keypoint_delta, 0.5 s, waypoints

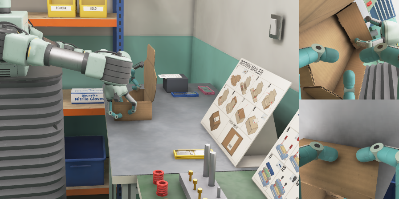R -90 510 1599, 32 93 17, -88 23 41, 38, tips 0 -26 133, 19 9 133, -29 17 133. L -81 445 1800, 21 32 -92, 6 -95 -31, 33, tips 0 25 132, 21 -12 133, -21 -12 133. Base. Camera 1288, 1 27 96, 100 -2 0

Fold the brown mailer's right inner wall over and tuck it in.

R492512511512492477527501468t500500500i491496499m501500500 L500509500500492498498504501i502492501m500496500 B500500500
